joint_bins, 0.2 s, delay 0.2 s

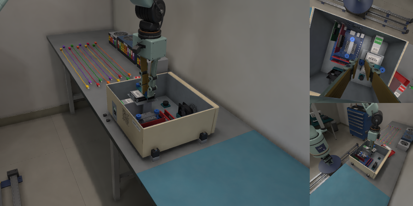R joints -24 42 97 0 41 13, 773 327 964, 0 0 -100, -20 98 0, 28. Torso joints 149. Base. Camera 282 -554 1512, 44 73 -52, 87 -49 5

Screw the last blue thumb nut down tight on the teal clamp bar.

128 128 128 127 129 68 39 128 128 128 128
